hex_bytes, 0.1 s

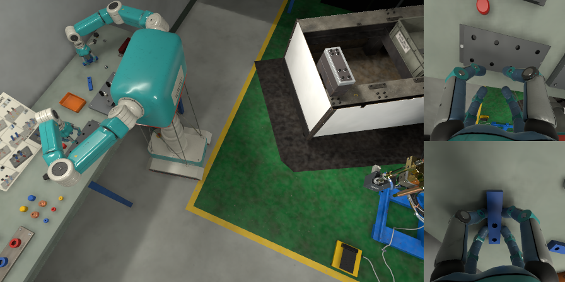R -816 1283 1138, 1 100 -1, -16 -1 -99, 32, tips 0 -22 124, 23 0 124, 0 23 124, -23 0 124. L -727 1160 527, 0 100 1, -55 -1 83, 40, tips 0 26 123, 27 0 123, 0 -27 123, -27 0 123. Base. Camera 1298, -1 92 40, 100 1 0

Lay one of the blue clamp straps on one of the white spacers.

800800800800800800E1880087B7CA7618007B98007677B28768007B9800800800800800800AED800800800800800800800800800800800800800800800
